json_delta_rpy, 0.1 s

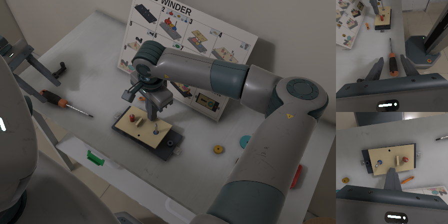R 469 86 56, 0 0 -100, 26 97 0, 0. L 357 413 60, 10 -69 -72, -99 -15 0, 62. Base. Camera 79 -203 850, 46 27 -85, 55 -84 3

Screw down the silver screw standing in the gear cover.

{"right": {"rotation": {"roll": -0.1, "pitch": 0.0, "yaw": -12.0}}}
